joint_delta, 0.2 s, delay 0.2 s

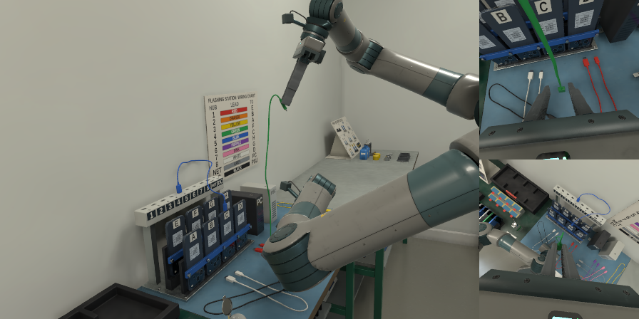R joints 113 21 -75 101 -84 93 -126, 589 4 515, 36 21 -91, 49 -87 0, 12. L joints 59 22 -82 110 -154 91 -101, 640 32 70, 59 -1 -81, -6 -100 -2, 46. Torso joints 702. Base. Camera 221 917 566, 49 -85 -21, -87 -49 -5

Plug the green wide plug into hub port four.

R500500500500500500500488 L499499498504498495499500 B500500500
